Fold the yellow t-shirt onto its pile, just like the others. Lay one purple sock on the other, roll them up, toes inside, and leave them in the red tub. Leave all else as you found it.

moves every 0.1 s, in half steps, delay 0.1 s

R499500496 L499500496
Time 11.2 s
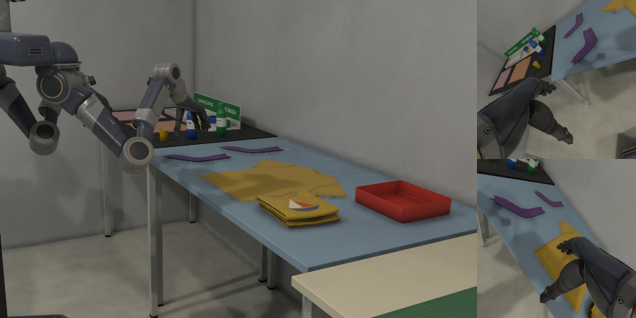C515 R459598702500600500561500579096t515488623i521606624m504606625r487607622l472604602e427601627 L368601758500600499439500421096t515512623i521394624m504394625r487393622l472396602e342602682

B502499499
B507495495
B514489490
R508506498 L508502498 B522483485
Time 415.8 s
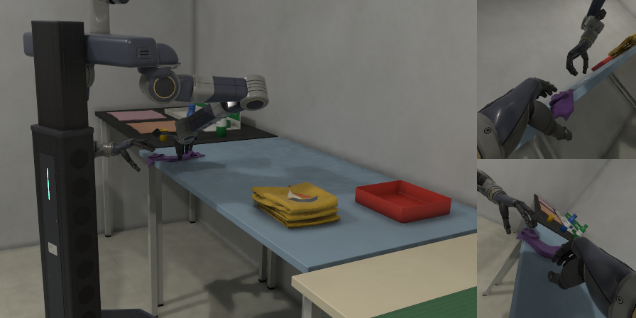C515 R445632757493591542487458590020t515529624i521564625m504565625r487565622l472567609e512560677 L405645787581557487444582509091t515507624i521400626m504400626r488399622l472400605e347625726

L509500495
L509500495499500498500
L510504497
L508506498499500498500
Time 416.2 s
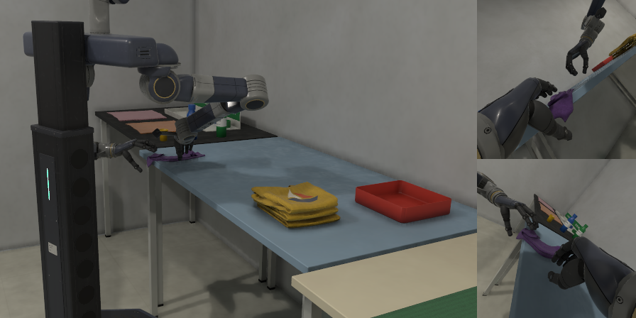C515 R445632757493591542487458590020t515529624i521564625m504565625r487565622l472567609e512560677 L408645787582556487445583509091t515507624i521400626m504400626r488399622l472400605e347625726

hold
hold
hold
L507502496t500503500i500497500m500496500r500497500l500497499
L515504494
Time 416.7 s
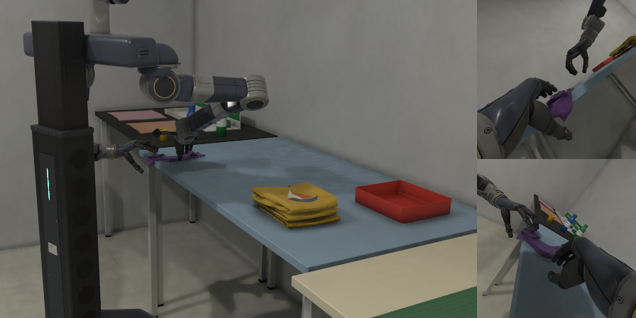C515 R445632757493591542487458590020t515529624i521564625m504565625r487565622l472567609e512560677 L408646787582555486446584509091t515507624i521400626m504400626r488399622l472400605e347625726

L519504493
L519500493
L521498494
L523498494
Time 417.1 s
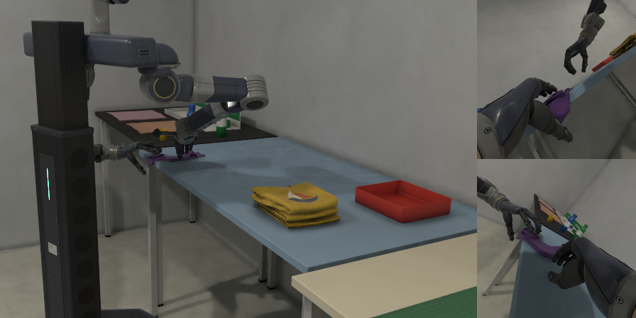C515 R445632757493591542487458590020t515529624i521564625m504565625r487565622l472567609e512560677 L412647786582555486446584509096t515509624i521399626m504396626r488396622l472398603e348626725

L523498494
L521498494
L513498494
hold
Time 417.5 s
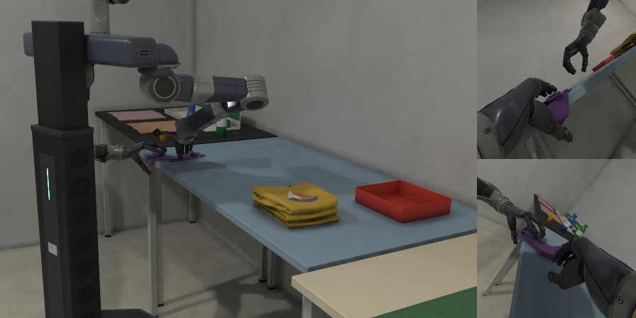C515 R445632757493591542487458590020t515529624i521564625m504565625r487565622l472567609e512560677 L418647785582555486446583509096t515509624i521399626m504396626r488396622l472398603e349626725

L499498498
hold
Lt500494501i500501500m500503500r500504500l500501501
L494494500t500486501i500509500m500511500r500512500l500507503
L489490499r500512500
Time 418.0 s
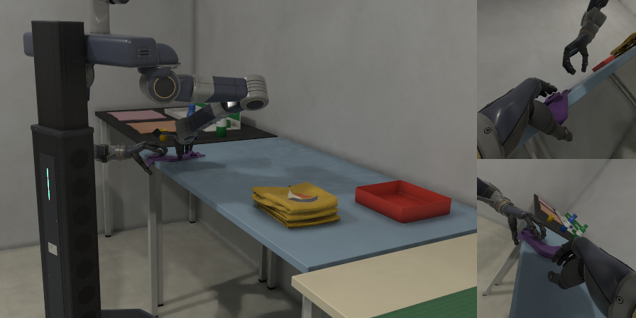C515 R445632757493591542487458590020t515529624i521564625m504565625r487565622l472567609e512560677 L418646785582555486446584509092t515506624i521401626m504398626r488398622l472398604e350626724

L487488497t500490500i500506499m500511500r500512500l500506503
L489488497t500492500i500507499m500512500r500512500l500507503
L487490499t500490500i500509500m500512500r500512500l500515503e490498503
L487492499t500490500i500510500m500512500r500512500l500517502
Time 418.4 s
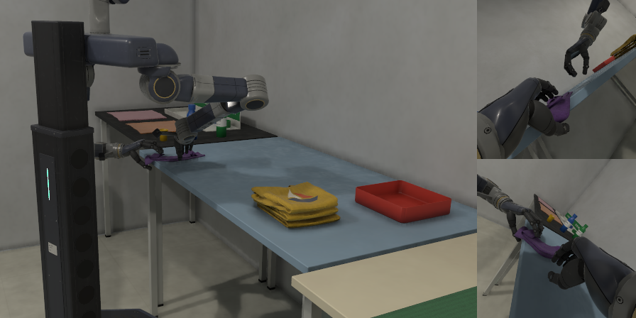C515 R445632757493591542487458590020t515529624i521564625m504565625r487565622l472567609e512560677 L415644784582555487446584509065t515492625i521412626m504413626r488415622l472408608e350626724

L487492499t500492500i500511500m500512500r500512500l500513500
L487492499t500492500i500511500m500512500r500505500l500510500
L487492499t500491500i500511500m500506500r500505500l500505500
L489492499t500497499i500507499m500504499r500503500l500504500
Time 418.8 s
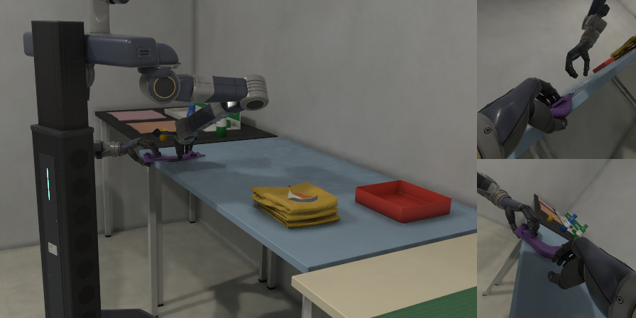C515 R445632757493591542487458590020t515529624i521564625m504565625r487565622l472567609e512560677 L413643785582555487446584509040t515482625i521425626m504428626r488427622l472426609e349626723

L491494498t500495499
L491494498t500496499i500503499m500503499r500508500l500507500
L491494498t500498500i500501500m500501500r500501500l501500500
L491494498t500497499i500502500r500505500l500504500
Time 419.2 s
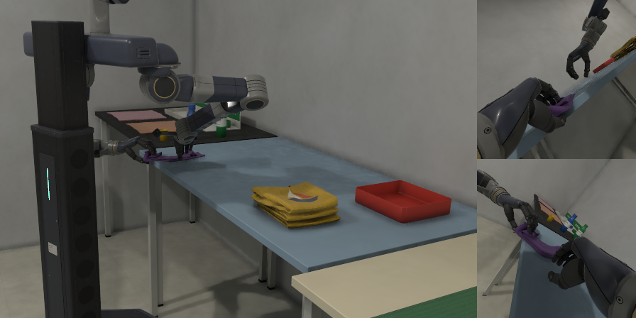C515 R445632757493591542487458590020t515529624i521564625m504565625r487565622l472567609e512560677 L411641785582555487446584509029t515476624i521431625m504431625r488433622l472431609e349626723

L491494498t500501500i500498500r500498500l500498500
L494496500i500499500r500498500l500498500
L496496499t500501501
Lr500498500
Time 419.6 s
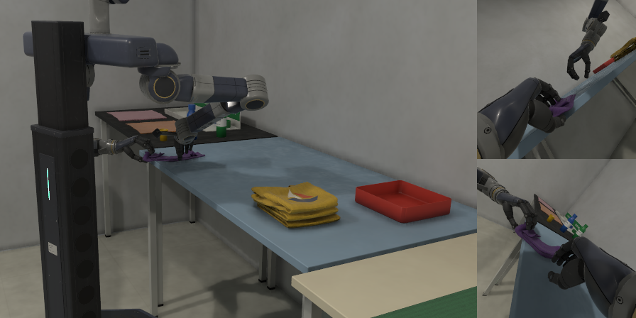C515 R445632757493591542487458590020t515529624i521564625m504565625r487565622l472567609e512560677 L409640785582555487446583509030t515476624i521431625m504431625r488432622l472429609e349626723

L498496499
L498496499
hold
L498498501501500502500
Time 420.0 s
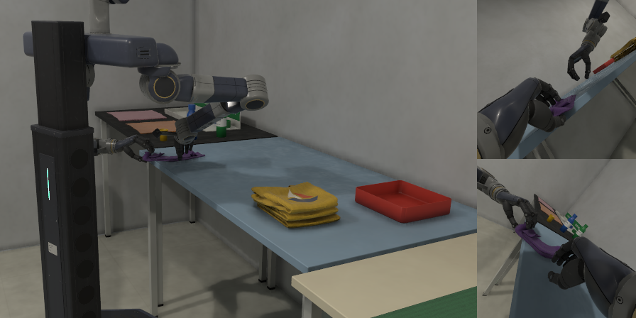C515 R445632757493591542487458590020t515529624i521564625m504565625r487565622l472567609e512560677 L409640785582555486446583508030t515476625i521431625m504431625r488430622l472428609e348626723

hold
hold
hold
L499500498501500502500t500494500i500503501m500504501r500505500l500505500
L498502501501500504500
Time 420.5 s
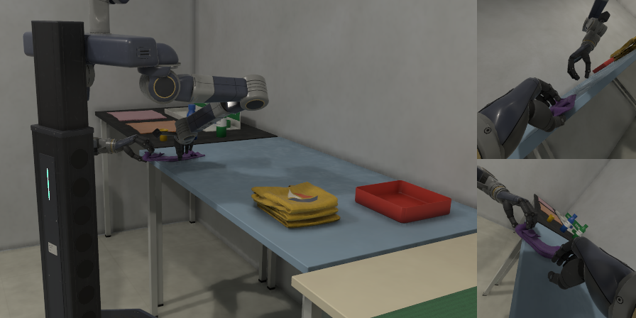C515 R445632757493591542487458590020t515529624i521564625m504565625r487565622l472567609e512560677 L409640785582556487445583509030t515475625i521431625m504431625r488430622l472429609e348626723

L496502501501500504500t500494500i500504500m500505500r500506500l500505500
Lt500495500i500507500m500506500r500506500l500505500
L498500499501500502500t500495500m500506500r500506500l500505500
L498502499501500504500t500495500i500506500m500506500r500506500l500505500
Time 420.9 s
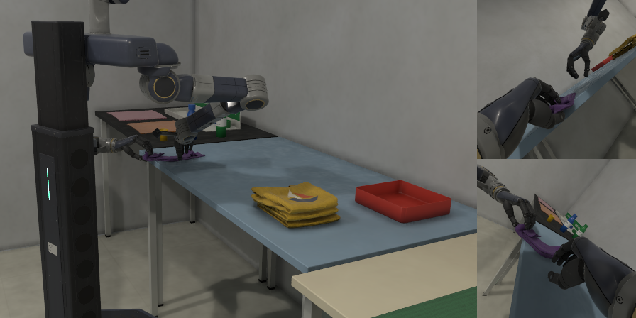C515 R445632757493591542487458590020t515529624i521564625m504565625r487565622l472567609e512560677 L408641786580558487443582509016t515468625i521437626m504438626r488438622l472435609e348626724

L498502499t500495500i500507500m500506500r500506500l500505500
L498502499501500502500t500495500i500507500m500506500r500506500l500505500
L496500499501500504500t500495500i500507500m500506500r500506500l500506500
L498500501501500504500t500495499i500507499m500506499r500506500l500506500
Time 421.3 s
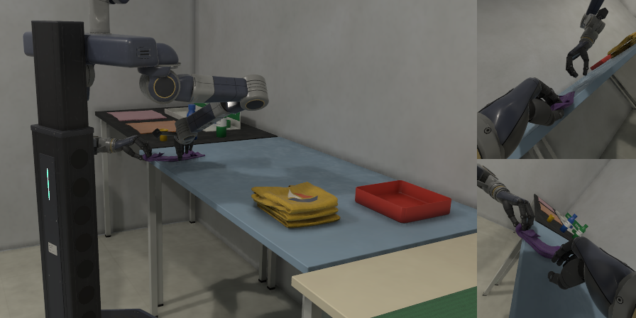C515 R445632757493591542487458590020t515529624i521564625m504565625r487565622l472567609e512560677 L408641786579560487441580509002t515462625i521444626m504445626r488445622l472442609e348626724

L500498500t500494500i500507499m500506500r500506500l501506500
L501496498501500502500t500493499i500507498m500506499r500505499l501506500
Lt500492499
Lt501490497i499507498m500504498
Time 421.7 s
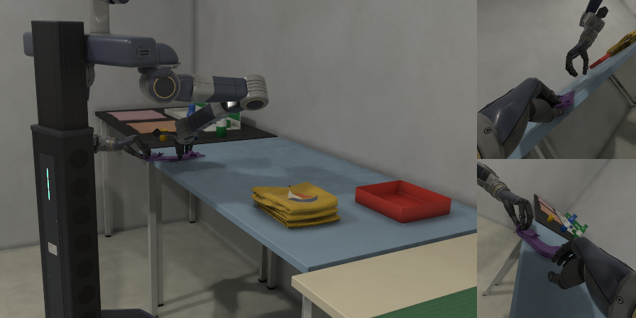C515 R445632757493591542487458590020t515529624i521564625m504565625r487565622l472567609e512560677 L407641786578561487439579510000t515461626i522448626m504449627r487452622l472449610e348625724

Lt502479491i498512495m501506496
Lt503469486i497518493m501509495
Lt504467485i497519492m501510495
hold
Lt504468485
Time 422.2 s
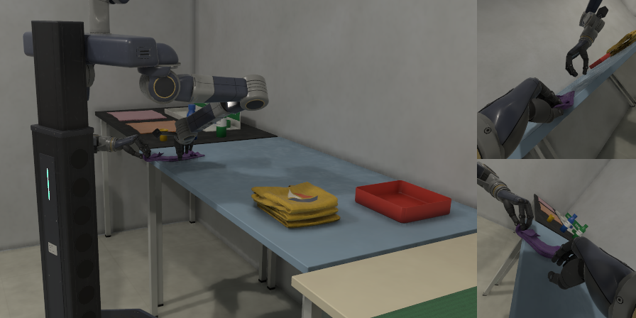C515 R445632757493591542487458590020t515529624i521564625m504565625r487565622l472567609e512560677 L408641786578561487439579510000t514460625i522448626m504450626r487453621l473451609e348626724

hold
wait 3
L502492499500500508500
L504484499502500516500
L505480496503500518500
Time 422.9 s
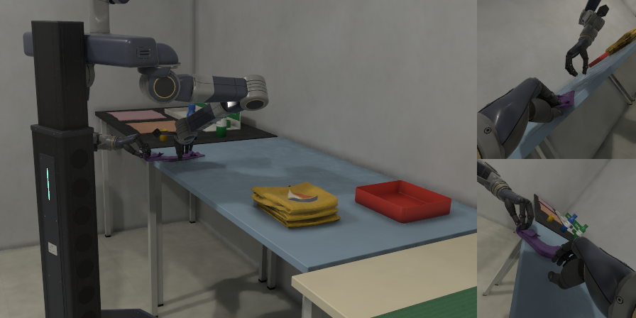C515 R445632757493591542487458590020t515529624i521564625m504565625r487565622l472567609e512560677 L408640786575565488436576510000t514461625i522449626m504450626r488453621l473451609e348626724

L505480496502500516500
L505482496503500518500
L506484498503500520500
L508482498505500519500
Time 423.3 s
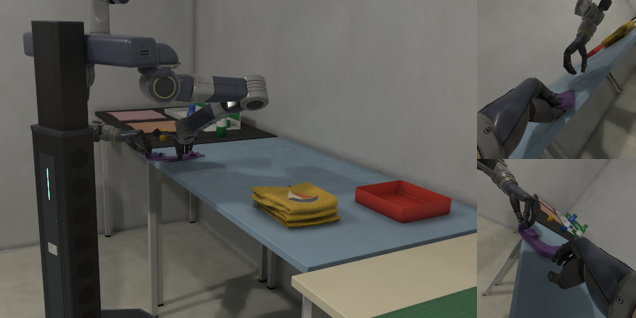C515 R445632757493591542487458590020t515529624i521564625m504565625r487565622l472567609e512560677 L409637786565575489426566512000t514461625i522449626m504450626r488453621l473451609e348626724

L509482495503500520500
L509484495503500520500
L510486497504500522500
L512486497504500522500
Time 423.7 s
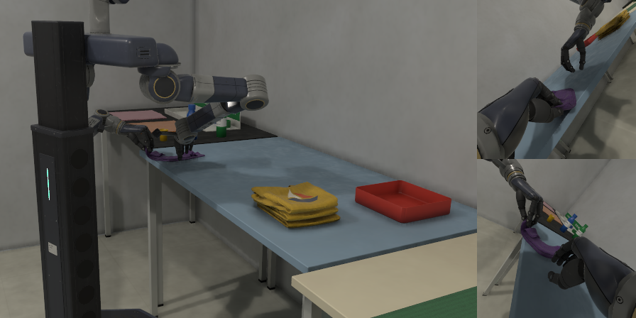C515 R445632757493591542487458590020t515529624i521564625m504565625r487565622l472567609e512560677 L410634786552585491416553513000t514461625i522449626m504450626r488453621l473451609e346625726

L512486497504500522500e478492527
L512488497504500522500
L509488495504500522500
L511490495504500522500
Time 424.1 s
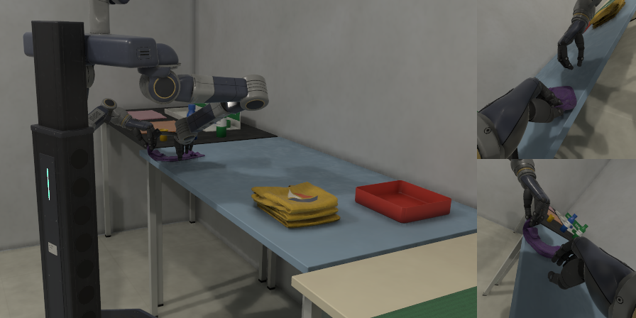C515 R445632757493591542487458590020t515529624i521564625m504565625r487565622l472567609e512560677 L412631786536593494408537515000t514461625i522449626m504450626r488453621l473451609e342623731

L512490497504500522500
L512492497504500522500
L510492497503500520500
L505494496503500512500
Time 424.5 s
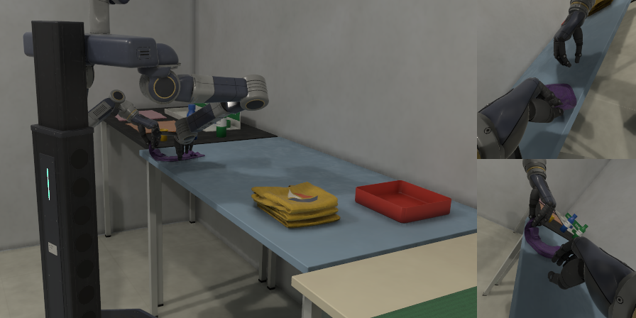C515 R445632757493591542487458590020t515529624i521564625m504565625r487565622l472567609e512560677 L414630785520598496403520516000t514461625i522449626m504450626r488453621l473451609e339621739

hold
hold
hold
L504502499501500510500
L510506497503500518500
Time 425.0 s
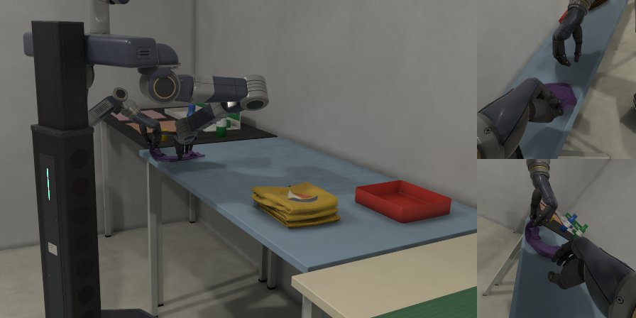C515 R445632757493591542487458590020t515529624i521564625m504565625r487565622l472567609e512560677 L415629785517599497403517516000t514461625i522449626m504450626r488453621l473451609e339619742

L512508497504500522500
L511506495505500524500
L513506494505500524500
L513506496505500524500
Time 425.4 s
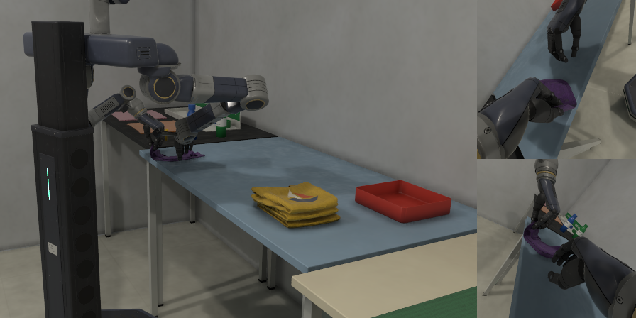C515 R445632757493591542487458590020t515529624i521564625m504565625r487565622l472567609e512560677 L416631785501600500401501516000t514461625i522449626m504450626r488453621l473451609e339616749

L513508496505500526500
L513508496505500526500
L515508496505500526500
L515508496505500526500e525470545
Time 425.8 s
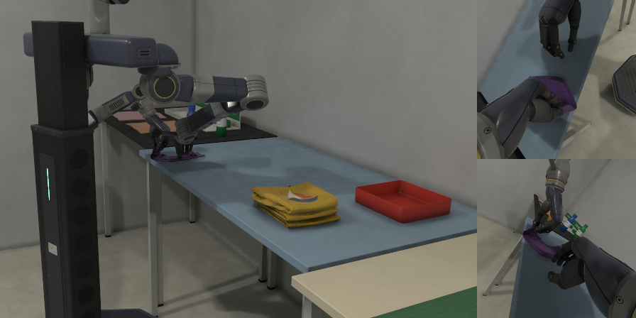C515 R445632757493591542487458590020t515529624i521564625m504565625r487565622l472567609e512560677 L419633785481598503403481516000t514461625i522449626m504450626r488453621l473451609e343611759

L507504496502500516500
L501500498
hold
hold
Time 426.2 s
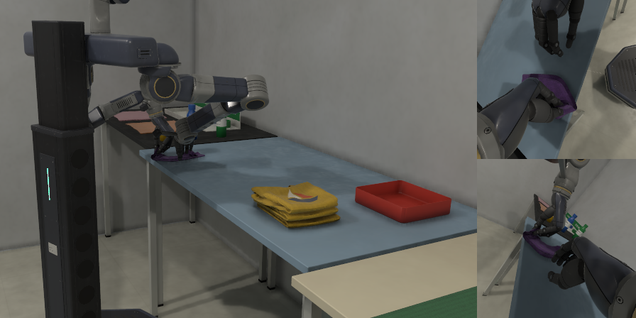C515 R445632757493591542487458590020t515529624i521564625m504565625r487565622l472567609e512560677 L421634784469595505406469515000t514461625i522449626m504450626r488453621l473451609e346607765

L502504499
L504508499
L505508496
L505508496
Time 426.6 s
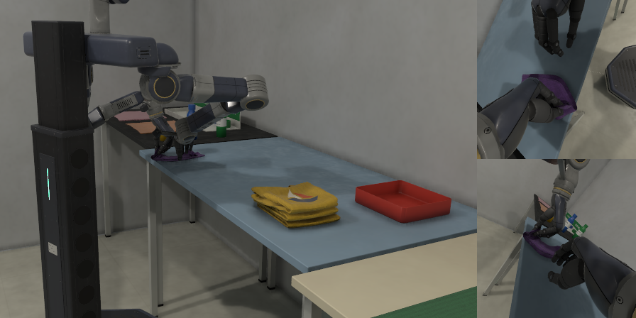C515 R445632757493591542487458590020t515529624i521564625m504565625r487565622l472567609e512560677 L421635784469595505406469515000t514461625i522449626m504450626r488453621l473451609e346608765

L503504497
hold
hold
L500500500498500486500
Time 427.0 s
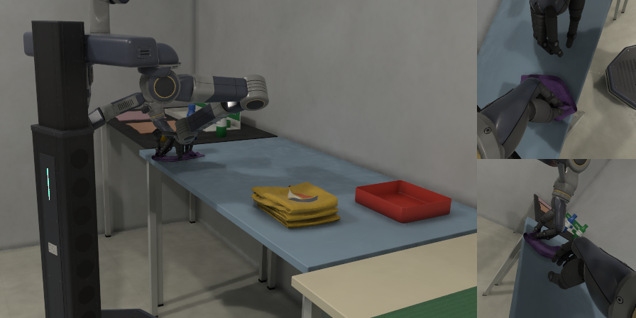C515 R445632757493591542487458590020t515529624i521564625m504565625r487565622l472567609e512560677 L422636784469595505406469515000t514461625i522449626m504450626r488453621l473451609e347608764

L499500498494500471500t503478491i499510496m500503497r499495501l499496500
L499500498495500466500t501498497i500494500m500490500r499486501l498488501
L499498498495500468500t501512499i499485500m500485499r500482501l499480501
L501498498496500470500t501515499i499484500r500487500l500486500
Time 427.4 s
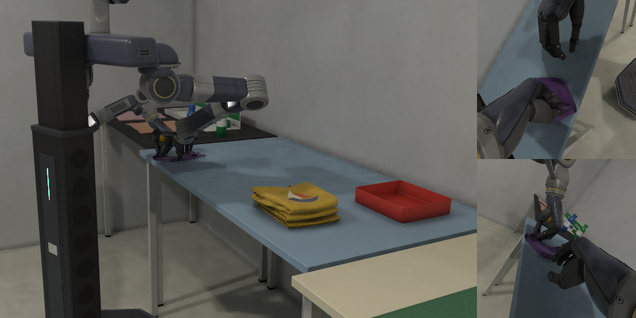C515 R445632757493591542487458590020t515529624i521564625m504565625r487565622l472567609e512560677 L423637784489599502402489516000t514460624i522446626m504446626r487444622l471443610e343613757

L502500499496500472500t500516500i499483499m500489499r501492499l501494499
L502500499495500476500t500507500i500494499m500494500r501495499l501496499
L501500498496500478500i500499499m500497500
L501498498497500480500t500499500i500502500r500498500
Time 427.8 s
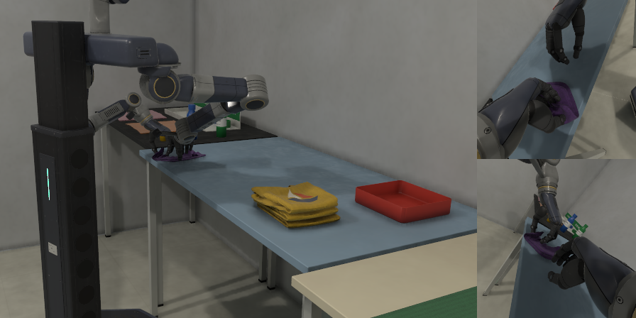C515 R445632757493591542487458590020t515529624i521564625m504565625r487565622l472567609e512560677 L424637784510599498402510516029t515475624i521430625m504432625r488433621l472432609e342618746

L501498498498500484500
L499498498498500486500t500499500
L498500499499500490500
L498500499498500494500
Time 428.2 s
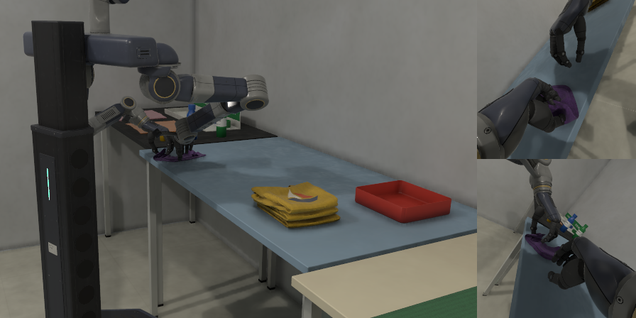C515 R445632757493591542487458590020t515529624i521564625m504565625r487565622l472567609e512560677 L425636784522597496404522516027t515474624i521432625m504432625r488432621l472430609e343621740

hold
hold
hold
L498496499499500488500t500503500i500498500m500497500r500497500l500497500
L496494499497500474500
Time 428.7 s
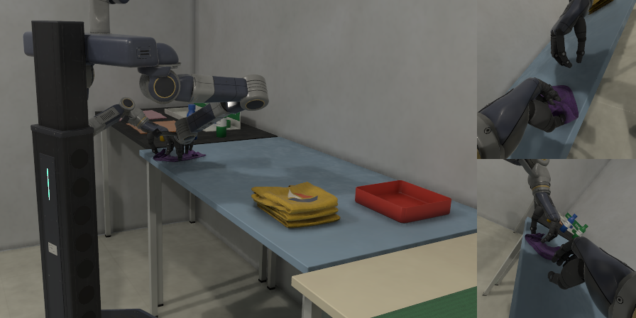C515 R445632757493591542487458590020t515529624i521564625m504565625r487565622l472567609e512560677 L425636784524597496404524516027t515474624i521432625m504432625r488432621l472430609e343621739

L494494500495498468500m500498500l500498500
L494496500495498468500
L494496500495500468500
L492496500496502470500
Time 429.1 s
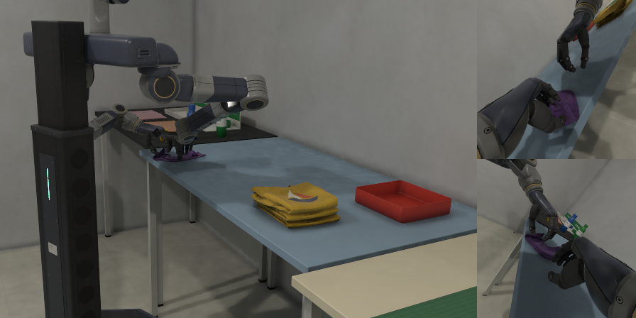C515 R445632757493591542487458590020t515529624i521564625m504565625r487565622l472567609e512560677 L424635784545589493412545514032t515477624i521430625m504430625r488429621l472427609e346624730

L490498501496500470500
L490498501493500469500
L491498498493500469500
L491500498496500470500
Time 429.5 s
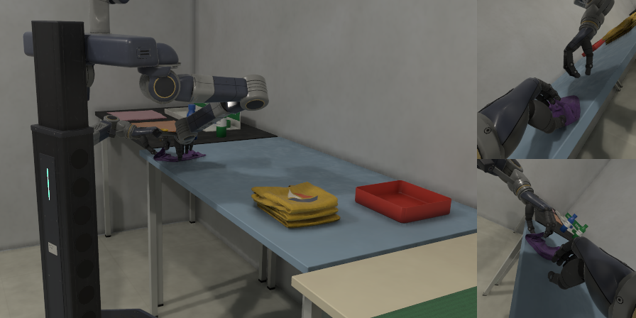C515 R445632757493591542487458590020t515529624i521564625m504565625r487565622l472567609e512560677 L423634784565575490426566512032t515477624i521430625m504430625r488429621l472427609e349626725

L492500500496500470500
L492500500494500472500
L496500499497500482500
hold
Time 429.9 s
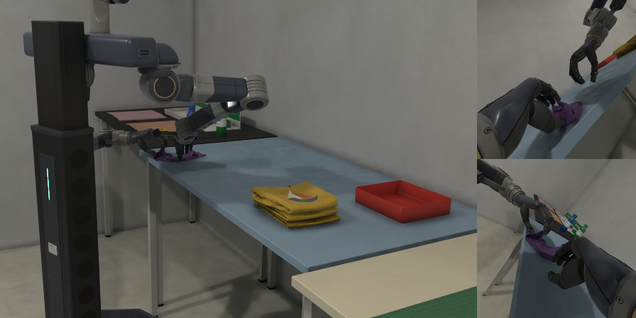C515 R445632757493591542487458590020t515529624i521564625m504565625r487565622l472567609e512560677 L422633785580558487443581509032t515477624i521430625m504430625r488429621l472427609e350626723

L499498498
hold
Lt500503500i500497500m500497500r500497500l500497500
L503496497
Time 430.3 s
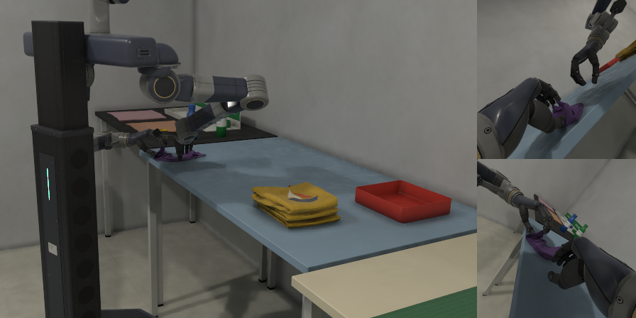C515 R445632757493591542487458590020t515529624i521564625m504565625r487565622l472567609e512560677 L422633785582556487445583509032t515477624i521430625m504430625r488429621l472427609e351626723

L505492496499500498500
L505492496498502494500
L505494496
L501498498499500498500
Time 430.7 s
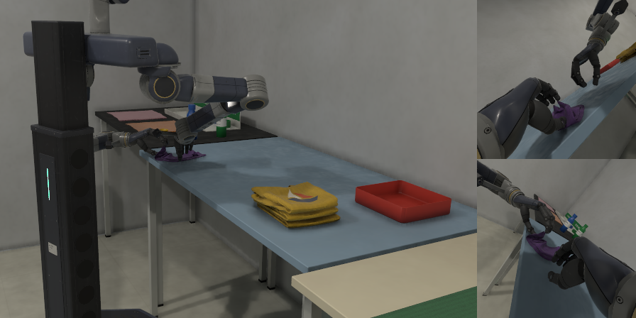C515 R445632757493591542487458590020t515529624i521564625m504565625r487565622l472567609e512560677 L423632784583554486447584509038t515480624i521427625m504427625r487426621l472424609e351626724

hold
hold
L496498499498498486500
L494500500497500474500e493500506
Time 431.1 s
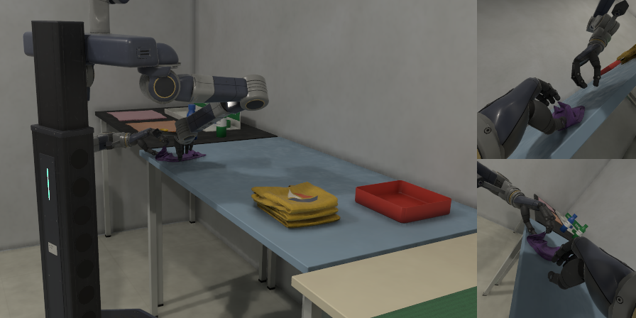C515 R445632757493591542487458590020t515529624i521564625m504565625r487565622l472567609e512560677 L424632784583553486447585508038t515480624i521427625m504427625r487426621l472424609e351626723

L493500498496500470500
L492500500496500470500
L491502498496500470500
L494502500495500474500
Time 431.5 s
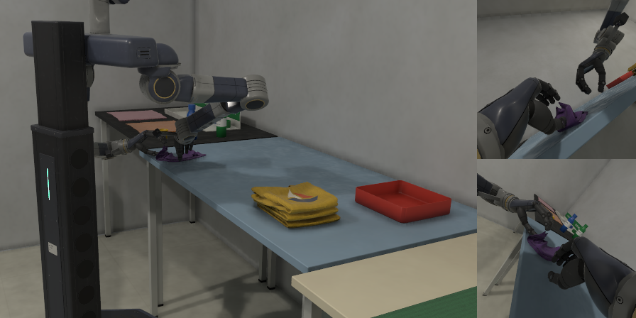C515 R445632757493591542487458590020t515529624i521564625m504565625r487565622l472567609e512560677 L422631784593534485467594505038t515480624i521427625m504427625r487426621l472424609e350626725

L496500499498500484500
hold
hold
hold
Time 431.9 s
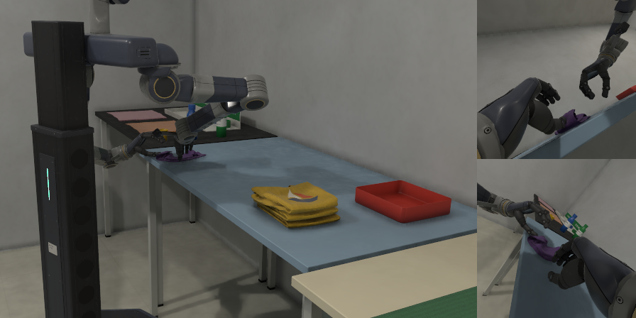C515 R445632757493591542487458590020t515529624i521564625m504565625r487565622l472567609e512560677 L422631784597521484479598504038t515480624i521427625m504427625r487426621l472424609e350626727

hold
L499502498t500495500i500505500m500505500r500504500l500505500
L499504498
L499504498501500502500i500505500r500504500
L499504498501500504500t500496500i500505500m500505500r500504500l500505500
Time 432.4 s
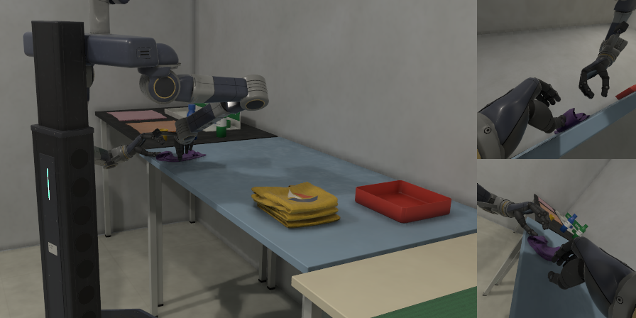C515 R445632757493591542487458590020t515529624i521564625m504565625r487565622l472567609e512560677 L422632784596521484479598504030t515476624i521431625m504431625r488429621l472429609e350626727

L498504499501500504500i500505500m500505500r500504500l500505500
L498504499501500504500t500497500i500505500r500504500l500505500
L499504498500500506500t500497500i500505500m500505500r500504500l500506500
L499504498500500508500t500497500i500505500m500505500r500504500l501506500
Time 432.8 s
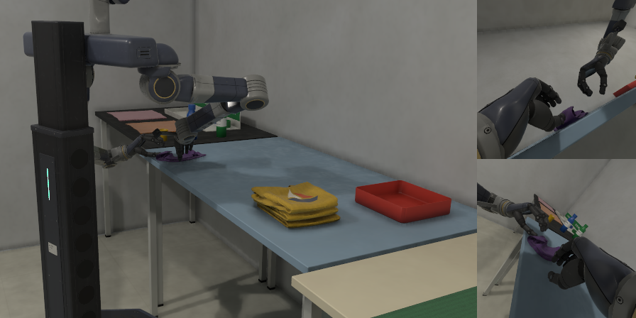C515 R445632757493591542487458590020t515529624i521564625m504565625r487565622l472567609e512560677 L421633785596525484476597504021t515473624i521437625m504436625r488434621l472434609e350626727

L499504498503500510500t500496500i500505500m500505500r500504500l501506500
L501502498504500513500t500496500i500505500m500505500r500504500l500506500
L501502498502500516500t500496500i500505500m500505500r500504500l500506500
L499502498503500518500t500496500i500506500m500505500r500504500l500506500
